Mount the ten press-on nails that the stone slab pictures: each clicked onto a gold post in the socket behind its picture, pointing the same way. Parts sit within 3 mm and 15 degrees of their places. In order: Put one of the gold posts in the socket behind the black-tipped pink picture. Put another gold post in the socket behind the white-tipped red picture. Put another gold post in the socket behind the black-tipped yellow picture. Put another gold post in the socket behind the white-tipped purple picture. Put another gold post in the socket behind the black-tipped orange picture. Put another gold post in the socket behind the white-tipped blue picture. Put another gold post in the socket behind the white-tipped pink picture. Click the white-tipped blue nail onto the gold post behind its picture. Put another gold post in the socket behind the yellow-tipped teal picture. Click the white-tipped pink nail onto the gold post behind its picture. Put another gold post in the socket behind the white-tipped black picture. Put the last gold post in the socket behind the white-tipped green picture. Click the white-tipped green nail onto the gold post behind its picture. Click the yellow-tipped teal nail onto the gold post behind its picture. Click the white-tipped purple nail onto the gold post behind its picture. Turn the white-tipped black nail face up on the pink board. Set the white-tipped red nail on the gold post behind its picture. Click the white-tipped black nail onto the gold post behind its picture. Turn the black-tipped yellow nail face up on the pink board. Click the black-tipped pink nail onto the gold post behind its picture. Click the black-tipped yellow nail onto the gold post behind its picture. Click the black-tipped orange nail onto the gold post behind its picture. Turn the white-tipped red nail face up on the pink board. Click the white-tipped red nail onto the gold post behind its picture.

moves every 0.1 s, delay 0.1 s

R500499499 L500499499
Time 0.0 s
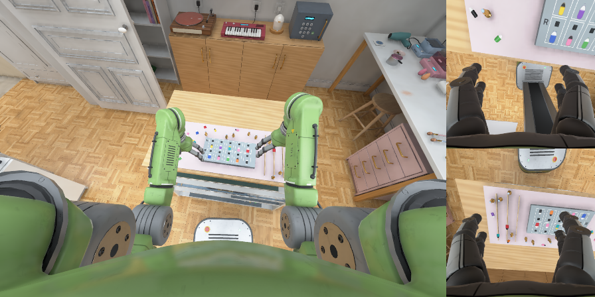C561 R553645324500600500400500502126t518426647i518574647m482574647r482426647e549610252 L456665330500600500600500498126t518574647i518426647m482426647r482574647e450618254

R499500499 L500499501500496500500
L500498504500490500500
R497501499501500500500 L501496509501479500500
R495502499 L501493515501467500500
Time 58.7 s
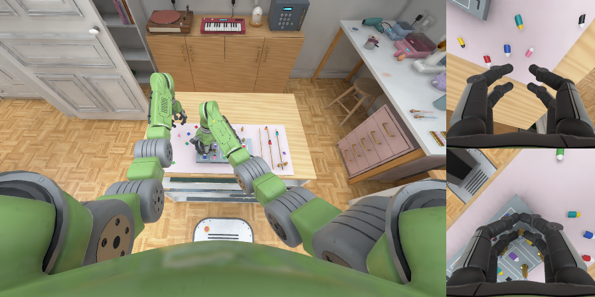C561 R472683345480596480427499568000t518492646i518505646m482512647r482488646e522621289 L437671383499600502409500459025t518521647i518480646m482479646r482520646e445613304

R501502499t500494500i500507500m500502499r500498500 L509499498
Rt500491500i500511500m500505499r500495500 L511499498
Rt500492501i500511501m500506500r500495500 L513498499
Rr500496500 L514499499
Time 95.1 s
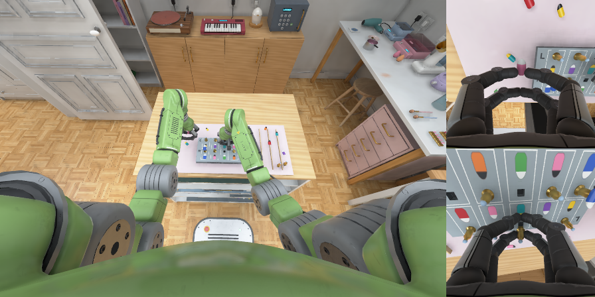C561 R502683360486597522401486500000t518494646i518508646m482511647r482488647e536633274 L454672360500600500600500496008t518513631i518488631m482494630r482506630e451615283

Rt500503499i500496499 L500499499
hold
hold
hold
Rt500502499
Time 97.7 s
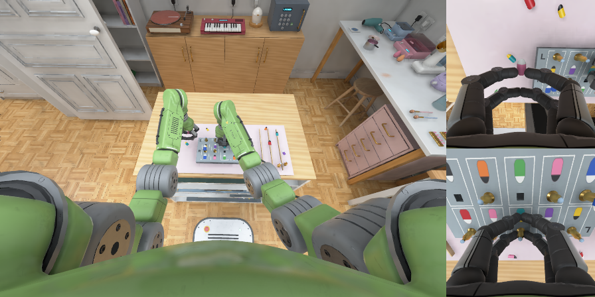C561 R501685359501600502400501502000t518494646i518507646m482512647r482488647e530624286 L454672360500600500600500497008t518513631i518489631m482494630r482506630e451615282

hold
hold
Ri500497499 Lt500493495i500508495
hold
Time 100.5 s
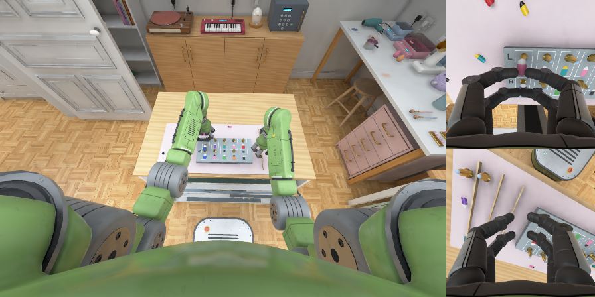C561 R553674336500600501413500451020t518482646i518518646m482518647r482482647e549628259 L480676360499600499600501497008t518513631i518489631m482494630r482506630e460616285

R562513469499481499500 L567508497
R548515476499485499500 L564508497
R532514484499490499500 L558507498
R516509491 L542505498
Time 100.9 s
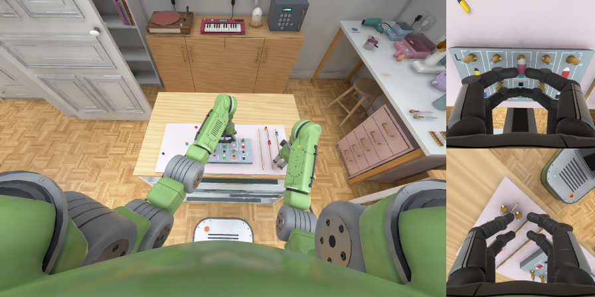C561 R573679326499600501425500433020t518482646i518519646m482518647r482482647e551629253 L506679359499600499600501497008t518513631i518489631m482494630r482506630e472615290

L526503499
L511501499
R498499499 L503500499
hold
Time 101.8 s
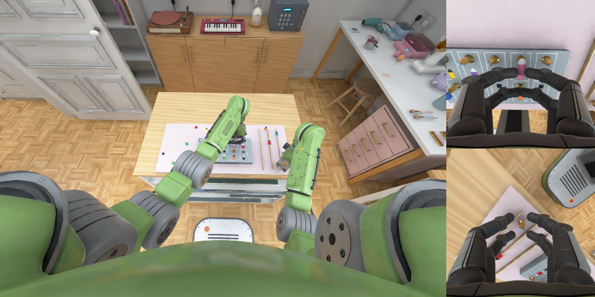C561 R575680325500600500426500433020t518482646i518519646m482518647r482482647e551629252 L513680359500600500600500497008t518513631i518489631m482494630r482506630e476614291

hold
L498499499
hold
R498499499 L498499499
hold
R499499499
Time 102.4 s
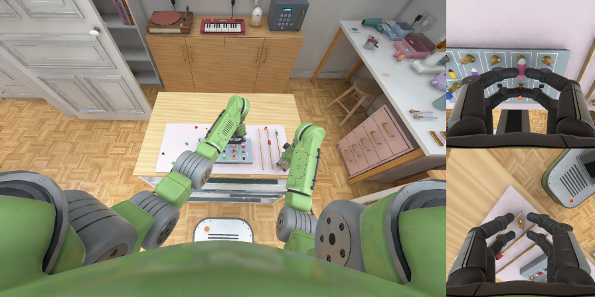C561 R574680325500600500426500433020t518482646i518519646m482518647r482482647e551629252 L513680359500600500600500497008t518513631i518489631m482494630r482506630e475614291

hold
R499501499499501499500
R496512499494509496500 L499501499
R494522500490517493500 L499502499
R494521500492515493500 L499505499
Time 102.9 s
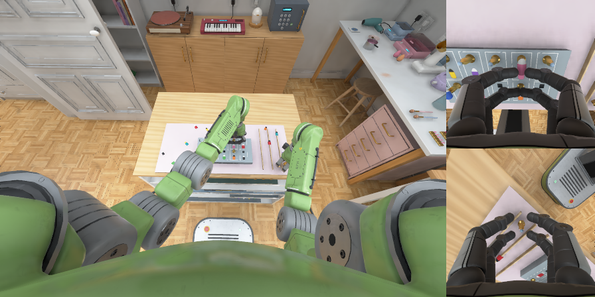C561 R574683325503600494421499439020t518482646i518519646m482518647r482482647e551629256 L513681359500600500600500497008t518513631i518489631m482494630r482506630e475614291

R497514500496508496500t500502500i500498500m500497500r500503500 L499506500
R499507498t500505500i500495500m500495500r500505500 L499507499
R499501499500501500500r500505500 L499507498
Rt500504500i500495500m500495500r500506500 L498507498
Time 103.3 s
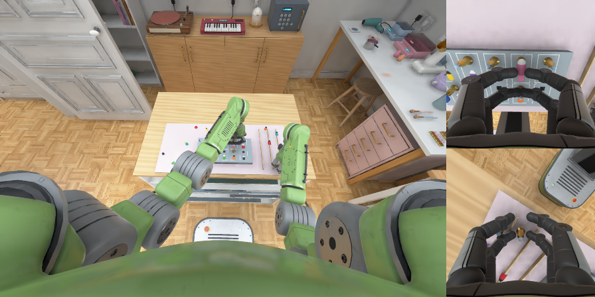C561 R573689325507599488415500448017t518484646i518517647m482516647r482484647e551630257 L513682359500600500600500497008t518513630i518488631m482494630r482506630e476614291

Rt500504500i500495500m500495500r500506500 Lt500497499i500505499m500504498r500496498
Rt500504500i500495500m500495500r500506500
Rt500504500i500495500m500500499r500500499
Rt500504500i500495500m500500499r500500499
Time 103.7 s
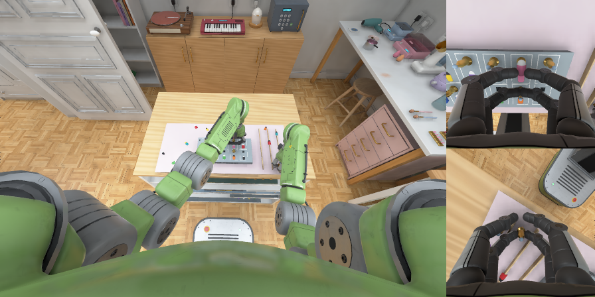C561 R573688325507599488415500448004t518490646i518510647m482513648r482488648e551630258 L513683359500600501600500497007t518512630i518489630m482494630r482506630e476615292

Rt500504500i500495500
R499495499t500501500i500498499m500496499r500505499
R499490499t500503498i500494497m500491497r500510497
R499485500t500506496i500489494m500486495r500515494
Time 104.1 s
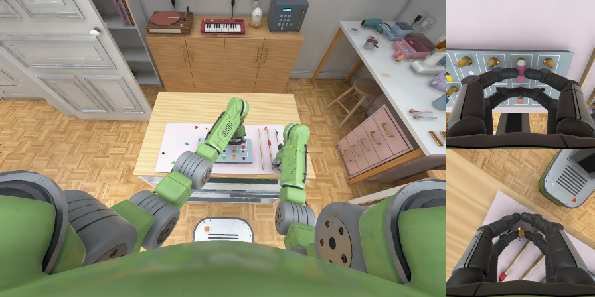C561 R573687325507599488415500448000t518493647i518507647m482513647r482488647e551630258 L513683359500600501600500497007t518512630i518489630m482494630r482506630e476615292

R500482500t500507496i500489494m500485494r500515493
R500487500t500501499i500498498m500494498r500506497
Ri500498499m500495498r500506498
R499499500
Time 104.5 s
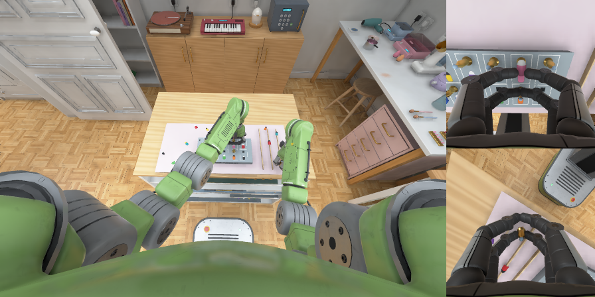C561 R573682325507599488415500448000t518493646i518506645m482512647r482489647e551628258 L513683359500600501600500497007t518512630i518489630m482494630r482506630e476615292

hold
hold
hold
R499500500
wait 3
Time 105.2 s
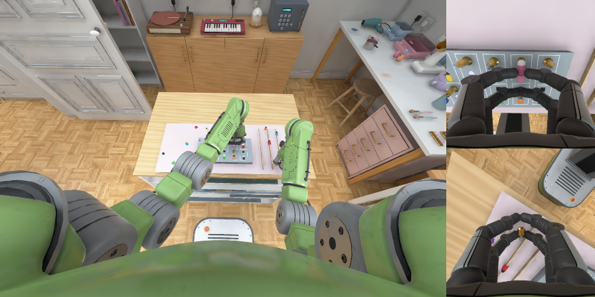C561 R573682325507599488415500448000t518493646i518506645m482513647r482489647e551628258 L513683359500600501600500497007t518512630i518489630m482494630r482506630e476615292

L498506498498500500500
L498508497497500500500
L498510497496500500500
L498511498
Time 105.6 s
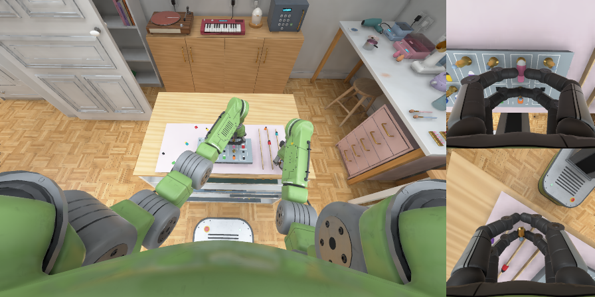C561 R573682326507599488415500448000t518493646i518506645m482513647r482489647e552628258 L513683359500600500600500497007t518512629i518489630m482494630r482506630e476615292

R500500500 L498510498
hold
hold
hold
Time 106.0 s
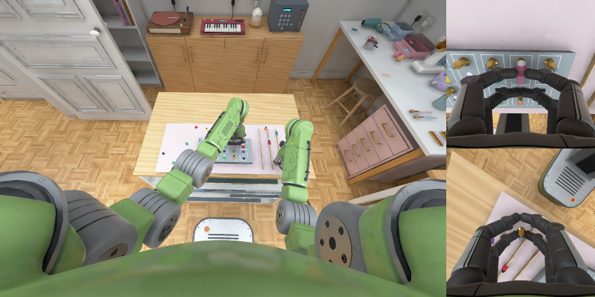C561 R573682325507599488415500448000t518493646i518506645m482513647r482489647e552628258 L513684359500600498600499497007t518512629i518489630m482494630r482506630e476614293

L498503498499500501500i500506499
L498499498
L498498498500500500500
L498497498t500498499i500504498m500503498r500497498
Lt500499499i500501499m500501499r500499499
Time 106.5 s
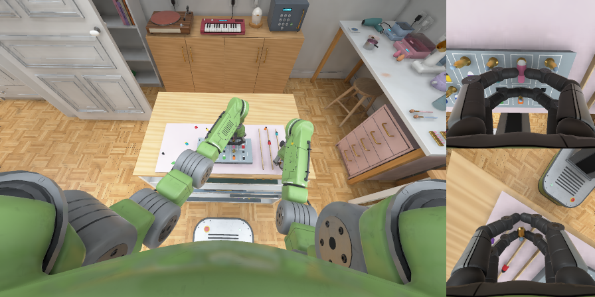C561 R573682325507599488415500448000t518493646i518506645m482513647r482489647e551628257 L513684359500600499600500497007t518512630i518489631m482494630r482506630e475615292

Lt500501499i500499499m500499500r500501500
Li500498499m500499500r500501500
Lt500503500i500497500m500498500r500502500
Lt500503500i500497500m500498500r500502500
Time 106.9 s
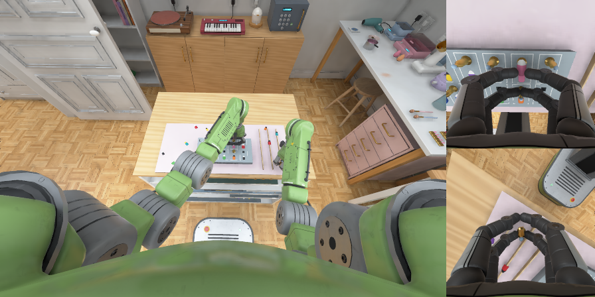C561 R573682325507599488415500448000t518493646i518506645m482513647r482489647e551628257 L513683359500600499600500497009t518513629i518488630m482492630r482507630e476614292

Lt500507501i500494500m500493500r500507500
Lt500507501m500490500r500511500
Lt500504501i500496500
Lt500500501
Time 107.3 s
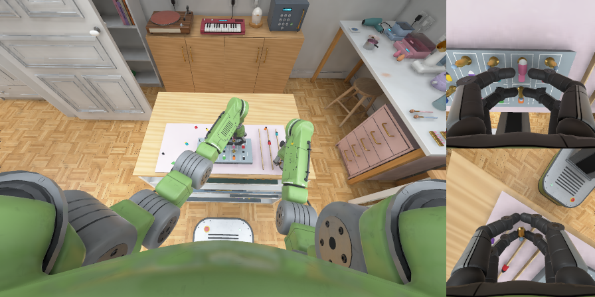C561 R573682325507599488415500448000t518493646i518506645m482513647r482489647e551628257 L513683358500600498600500497022t518520630i518483630m482485630r482515630e476614292

hold
Lt500499500i500499500
Lm500499500
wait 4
L499498499
L499496499
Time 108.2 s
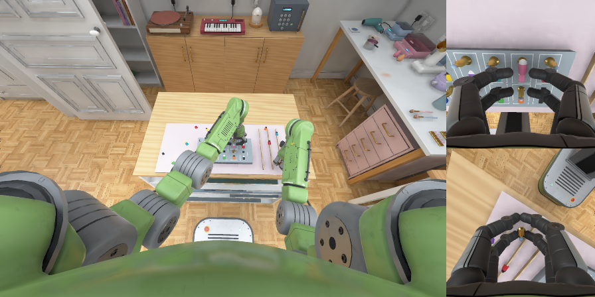C561 R573682325507599488415500448000t518493646i518506645m482513647r482489647e551628257 L513683358500600498600500497023t518519631i518481630m482481630r482519630e476614292

L499491499
R498497500 L498488499500499500500t500499500
R491488502501504501500 L493490499500493500500i500501500m500501500r500499500
R480479506503508502500 L486496498500486500500
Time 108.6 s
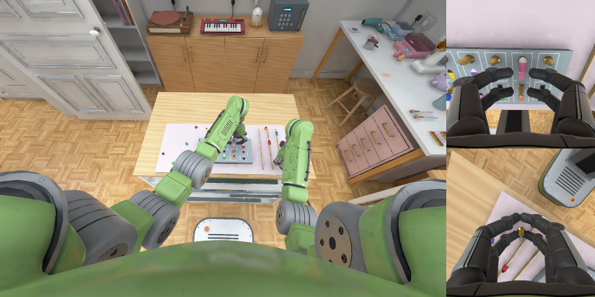C561 R573682325507599488414500448000t518493646i518506645m482513647r482489647e551627258 L512680358500600499600500498022t518519631i518481630m482481630r482519630e475614291

R463482513504516503500 L475500497500474501500
R449492518505523505500 L465500496500463501500
R439499522506527508500 L459500496500456501500e480509489
R436501523506528509500e492508510 L458500496501454501500e480509488
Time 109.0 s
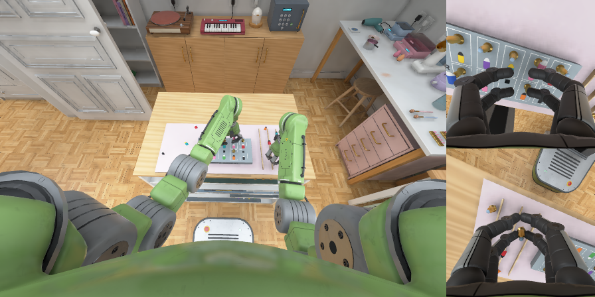C561 R556676331499600493404497471000t518493646i518506645m482513647r482489647e549629261 L502680358500600499592501538021t518518631i518482630m482482630r482518630e468618288

R437506523505528510500e491507511 L457500496501454501500e489504493
R441510521504526510500e495503506 L457499496501454501500e482509490
R455514515503520508500 L458500495500454500500
R471513510502514506500 L459499495500454500500
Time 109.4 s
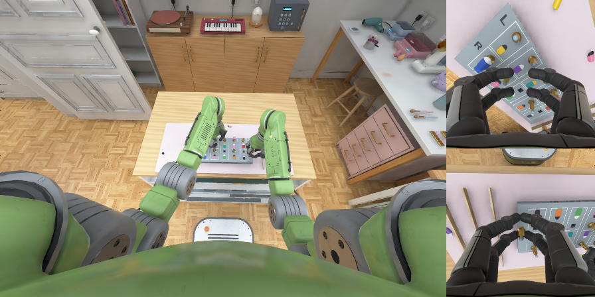C561 R532678341486599502401486507000t518493646i518506645m482513647r482489647e546630264 L485679356500600500550500587021t518518631i518482630m482482630r482518630e461620282

R486509505 L458500495500453501500
L458500495500453501500
L458500496501454501500
L458500496501454501500
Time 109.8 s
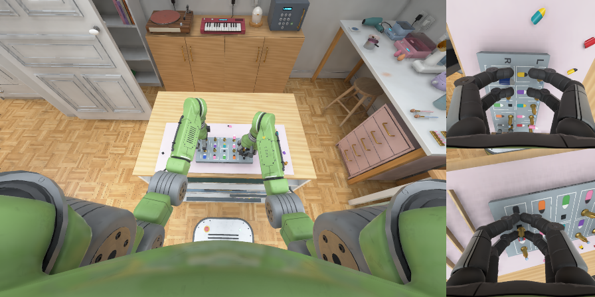C561 R526681343483598504403483516000t518493646i518506645m482513647r482489647e546631264 L470678355500600500493500600021t518518631i518482630m482482630r482518630e456623279

L458500495501454501500
L458500495500454500500
L458500496500454500500
L459499497501454500500
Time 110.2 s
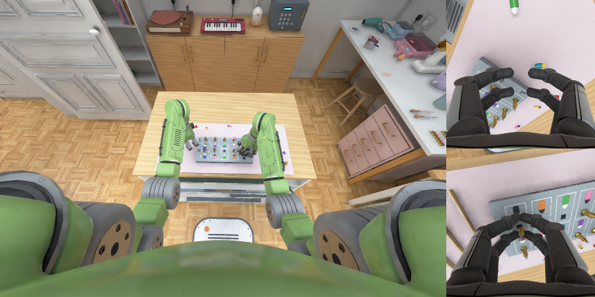C561 R527681343483598504403482515000t518493646i518506645m482513647r482489647e546631264 L450679353500600501428499570021t518518631i518482630m482482630r482518630e449627276

L459499496501454501500
R500499499 L459499496501454501500
L459500495501454500500
L459502495501454500500
